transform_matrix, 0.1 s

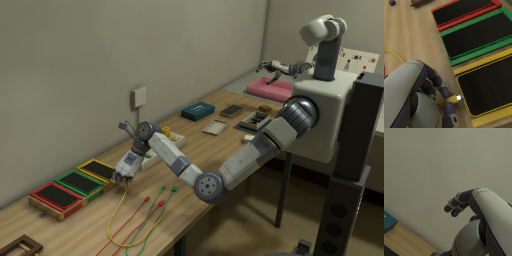R 458 -521 221, 70 11 -70, 70 10 71, 69, tips 15 5 124, 23 88 126, 6 89 125, -10 40 66, -22 40 59. L 615 437 35, 32 -13 -94, 3 -99 15, 1, tips 18 -35 106, 18 -56 109, 6 -45 63, -10 -43 56, -22 -42 51. Base. Camera -246 1421 894, 45 -78 -44, -85 -52 5
right matrix: -0.150 0.695 0.703 0.458 0.989 0.103 0.109 -0.521 0.004 0.711 -0.703 0.221; gripper: 0.069; thumb: 0.015 0.005 0.124; index: 0.023 0.088 0.126; middle: 0.006 0.089 0.125; ring: -0.010 0.040 0.066; little: -0.022 0.040 0.059
left matrix: 0.947 0.029 0.321 0.615 0.073 -0.989 -0.128 0.437 0.314 0.145 -0.938 0.035; gripper: 0.001; thumb: 0.018 -0.035 0.106; index: 0.018 -0.056 0.109; middle: 0.006 -0.045 0.063; ring: -0.010 -0.043 0.056; little: -0.022 -0.042 0.051
base: 0.000 0.000 0.000

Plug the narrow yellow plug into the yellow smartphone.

right gripper: 0.068; thumb: 0.014 0.005 0.124; little: -0.021 0.040 0.060
left matrix: 0.944 0.019 0.330 0.617 0.057 -0.993 -0.107 0.437 0.326 0.120 -0.938 0.034; gripper: 0.000; thumb: 0.019 -0.043 0.102; index: 0.020 -0.050 0.106; middle: 0.007 -0.045 0.063; ring: -0.011 -0.043 0.056
